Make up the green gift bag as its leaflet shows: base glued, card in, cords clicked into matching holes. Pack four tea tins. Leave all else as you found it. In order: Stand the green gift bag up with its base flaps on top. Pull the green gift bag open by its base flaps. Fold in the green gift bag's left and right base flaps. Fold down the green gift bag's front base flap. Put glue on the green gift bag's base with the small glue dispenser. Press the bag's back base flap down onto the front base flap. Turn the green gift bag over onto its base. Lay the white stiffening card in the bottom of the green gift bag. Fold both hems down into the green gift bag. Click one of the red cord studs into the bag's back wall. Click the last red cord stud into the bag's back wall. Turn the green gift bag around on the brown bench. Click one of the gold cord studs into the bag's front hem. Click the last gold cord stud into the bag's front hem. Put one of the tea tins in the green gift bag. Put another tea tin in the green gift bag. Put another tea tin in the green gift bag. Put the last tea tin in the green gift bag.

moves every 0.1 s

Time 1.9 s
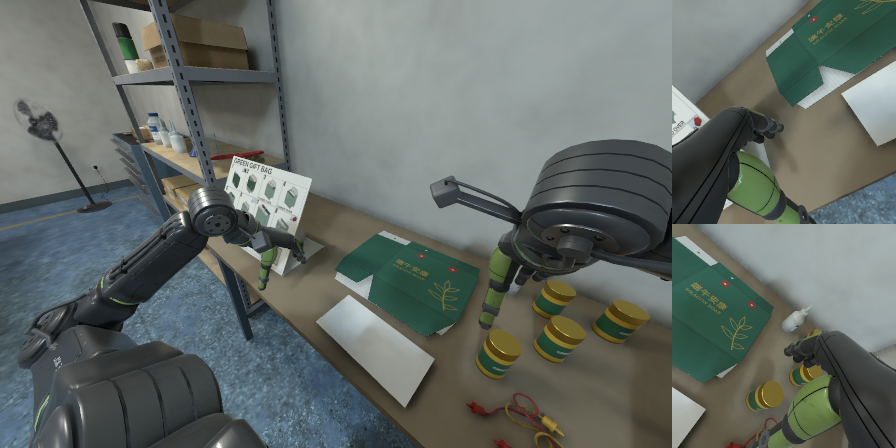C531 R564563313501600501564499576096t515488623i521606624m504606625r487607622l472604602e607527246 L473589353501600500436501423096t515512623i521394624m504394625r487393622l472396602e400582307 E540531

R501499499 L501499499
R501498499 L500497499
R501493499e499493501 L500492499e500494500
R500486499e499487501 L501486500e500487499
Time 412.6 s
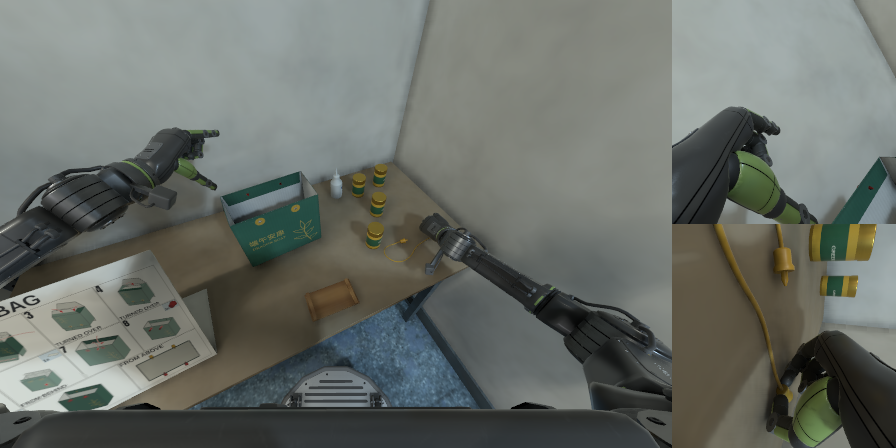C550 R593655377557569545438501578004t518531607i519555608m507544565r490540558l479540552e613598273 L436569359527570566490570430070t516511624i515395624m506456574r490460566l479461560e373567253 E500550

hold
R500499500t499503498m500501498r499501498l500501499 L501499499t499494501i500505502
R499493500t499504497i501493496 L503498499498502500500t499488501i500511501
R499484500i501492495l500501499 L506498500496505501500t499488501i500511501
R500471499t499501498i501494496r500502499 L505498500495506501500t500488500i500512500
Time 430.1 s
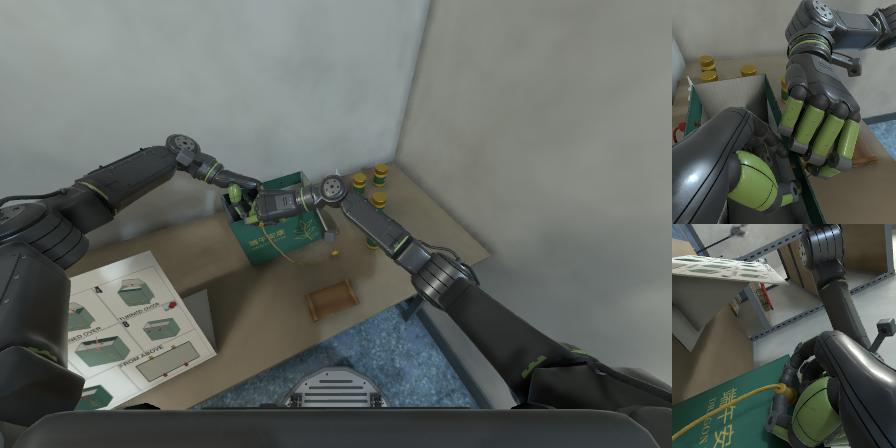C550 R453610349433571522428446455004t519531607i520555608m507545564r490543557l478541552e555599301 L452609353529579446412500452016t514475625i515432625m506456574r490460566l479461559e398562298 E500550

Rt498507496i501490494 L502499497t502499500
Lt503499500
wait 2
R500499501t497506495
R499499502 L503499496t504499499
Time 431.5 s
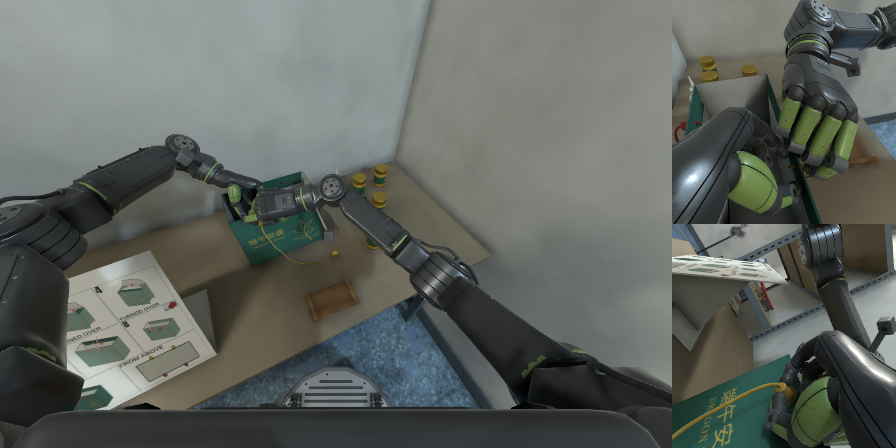C550 R452610350433571522428446455003t521532607i520555608m507545563r490543556l478541551e554599302 L452609353529579447412500452016t513475624i515433625m506456574r490460566l479461559e398562298 E500550

R501499499t500499500i500501500 L503499497
R502499498t499497501i499503500 L502499499t509496500i501500501
R502499497t499495501i499505501 L501499500
Rt498490500i498514499m500499504r500499502l500499501 Lt505497500
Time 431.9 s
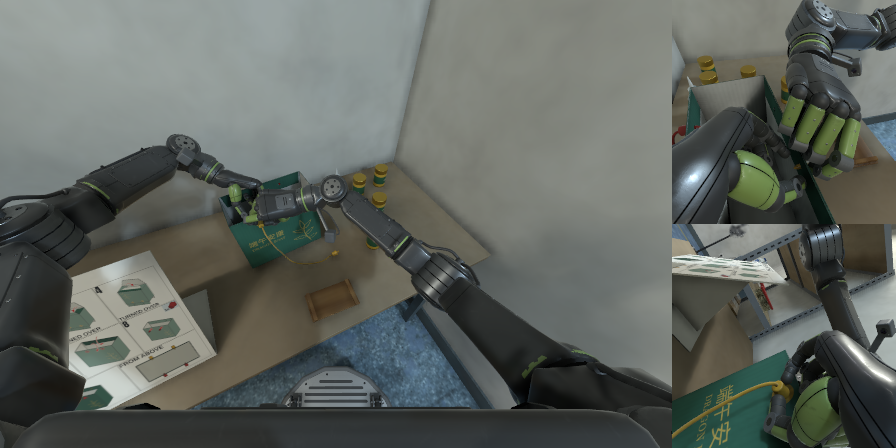C550 R453610349433571522428446455009t520528608i519559609m507545563r490543556l478541551e555599301 L452609353529579446412500453013t521472624i516432626m506456574r490460566l479461559e398563298 E500550

Rt497490499i498512499m500500506r500497504l501497503 Lt498500500i499500499
Rt496493499i498508499m500500506r500498506l501498505 L500499499t494502500
Rt497498499m499500506r500499504
Rm499499505
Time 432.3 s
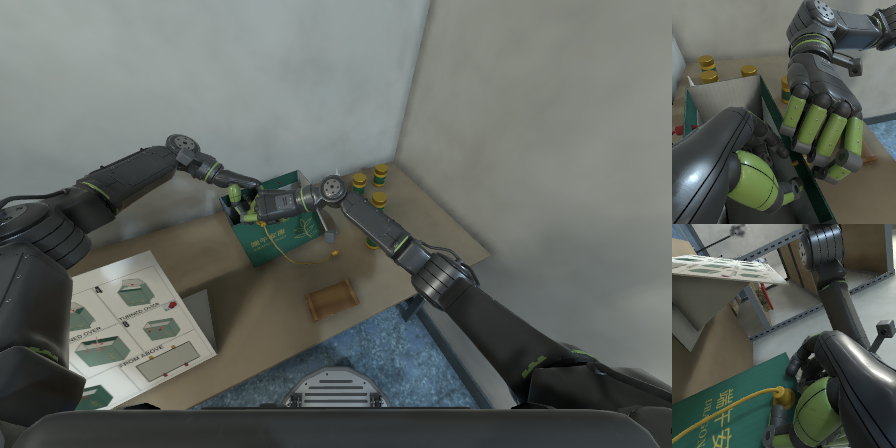C550 R453610349433571522428446455021t516520606i517570607m506544571r490540562l479539556e555599301 L452609354530579446412500452014t516473624i515432625m506456574r490460566l479461559e399563298 E500550

Rt500501500i500499500r500500502l500500502
Rt500501500m500500502r500500502
Rr500500502l500500502
Rr500500502
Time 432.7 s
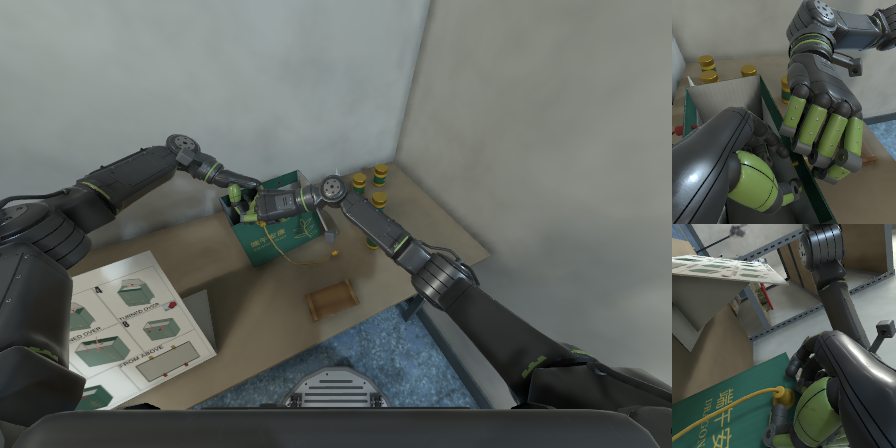C550 R453610349433571522428446455020t517521606i517569607m506543574r490540564l478539558e555599301 L452609354529579446412500452015t516474624i515432625m506456574r490460566l479461559e398563298 E500550

Rr500500502l501500502
hold
hold
hold
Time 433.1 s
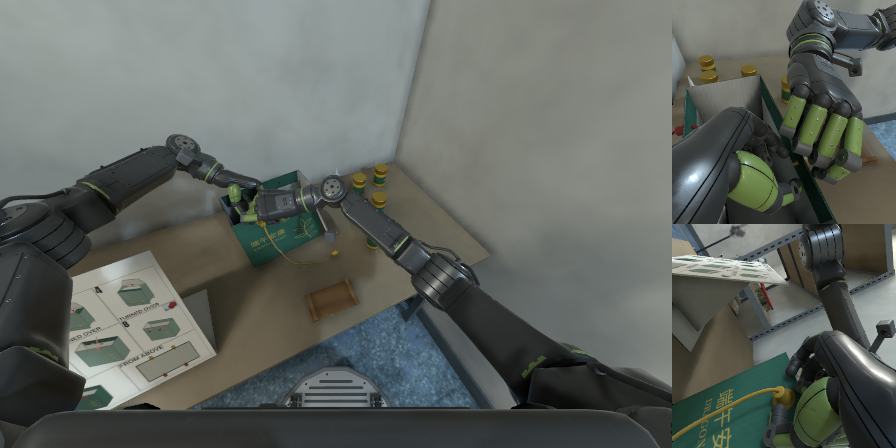C550 R453610349433571522428446455020t517521606i517569607m506544574r490541566l479539560e555599301 L452609354529579446412500452015t516474624i515432625m506456574r490460566l479461559e398563298 E500550

hold
hold
hold
hold
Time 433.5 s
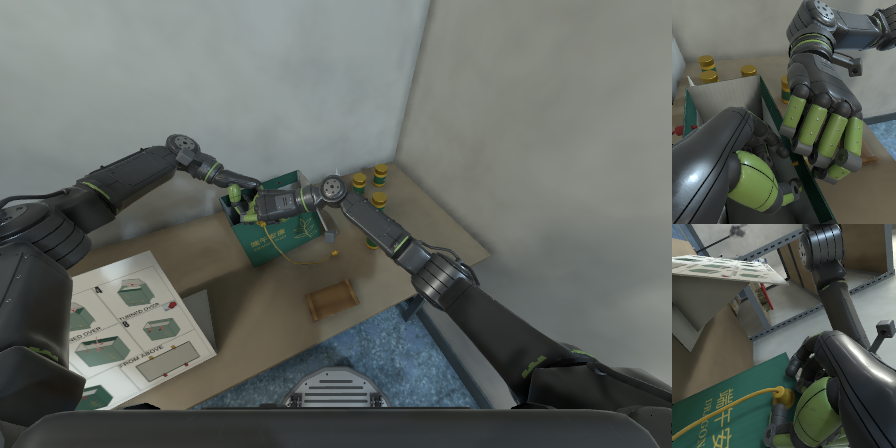C550 R453610349433571522428446455020t517521606i517569607m506544574r490541566l479539560e555599301 L452609354529579446412500452015t516474624i515432625m506456574r490460566l479461559e398563298 E500550

hold
R507493496 L501497500
R514487493 L500496502
R517485491t500502500 L500495502
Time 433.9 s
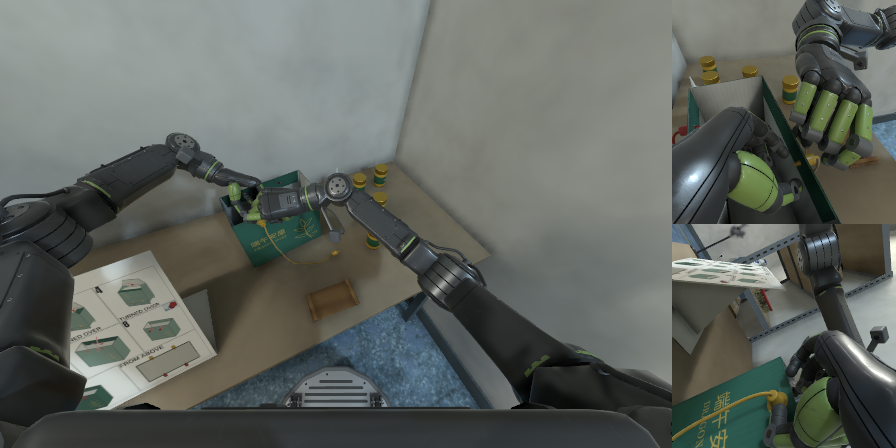C550 R457607347433571522428447455020t516521606i517569607m506544574r490541566l479539560e559600301 L452608354530579446412500452015t516474624i515432625m506456574r490460566l479461559e399562299 E500550

R517486489t501503500 L500495502
R521489484500503499500e526501497 L499495501
R524493482500506497500 L499494501
R525497489501510495500t500501500 L500492501502500502500
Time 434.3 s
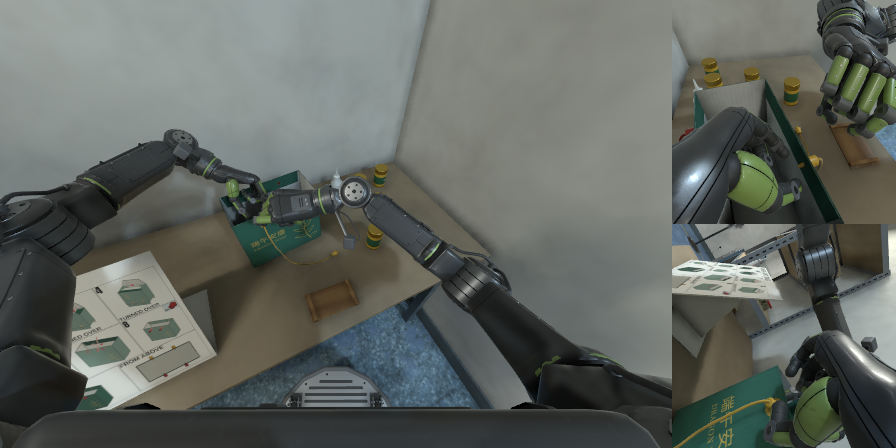C550 R466603342437573527424449460017t517524606i517569607m506544574r490541566l479539560e570601299 L451606356529579446412500452015t516474624i515432625m506456574r490460566l479461559e400562299 E500550

R524499499501514493500 L500490500504500503500
R523498505501516493500 L500489500505500502500
R522498506502516493500 L500488500505500502500
R522499506502516493500 L501487499504500503500
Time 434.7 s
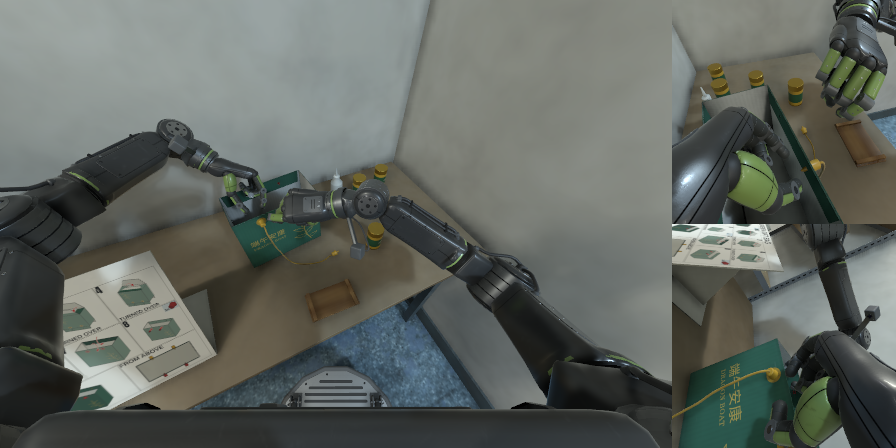C550 R476603345454578542411459479016t517525606i517569607m506544574r490541566l479539560e581598298 L450602356526584452412500453015t516474624i515432625m506456574r490460566l479461559e398559298 E500550

R522499505502516493500 L501487499504500503500
R523499505502516493500 L502487500505500503500e497491498
R523499506502516493500 L504488501505500502500e498491498
R522499507501516493500 L506489502505500502500e500493500
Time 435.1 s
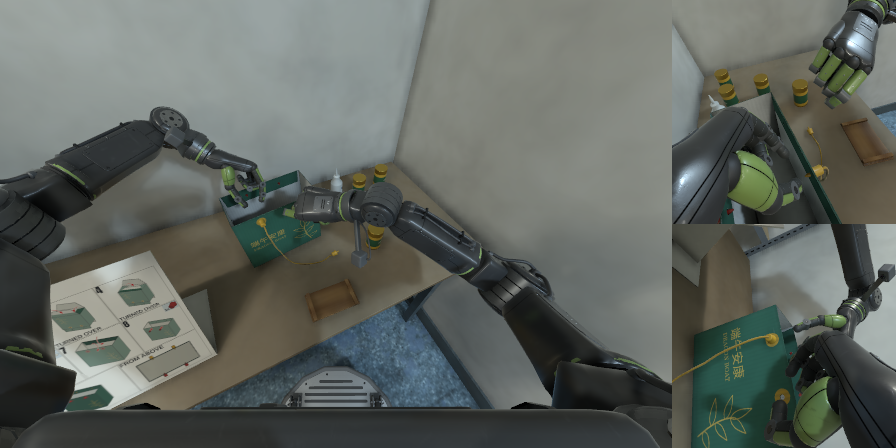C550 R486604348473580553405469500016t517525606i517569607m506544574r490541566l479539560e586599296 L451597357523588458412500452015t516474624i515432625m506456574r490460566l479461559e396556297 E500550

R522498507502517493500 L507490503504500502500e502494502
R522500506502517492500 L509492504
R521501506502516492500 L511493505499499500500
R518504506502516493500 L512494507497498499500
